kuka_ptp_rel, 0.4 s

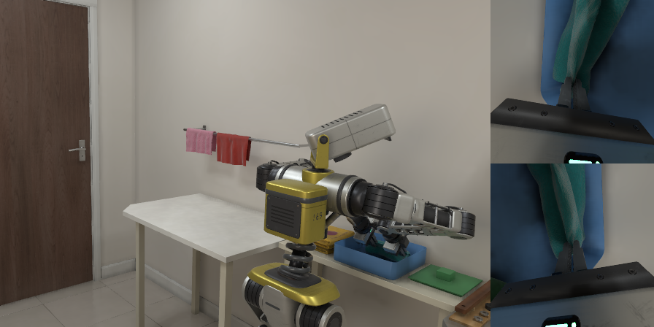R joints 73 30 -102 108 21 -74 5, 518 -85 52, 73 0 -68, 68 0 73, 6. L joints 90 17 -121 103 30 -69 22, 520 44 54, 74 -1 -68, -68 0 -74, 6. Torso joints 398. Base. Camera -1097 -830 649, 69 71 -16, 72 -69 4

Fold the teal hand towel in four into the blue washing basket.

R: PTP_REL {A1 0.41, A2 -0.56, A3 0.64, A4 -1.72, A5 1.90, A6 0.71, A7 -1.06}
R: GRIP(4.7)
L: PTP_REL {A1 0.35, A2 -0.43, A3 0.65, A4 -1.87, A5 2.56, A6 1.15, A7 -1.87}
L: GRIP(4.3)
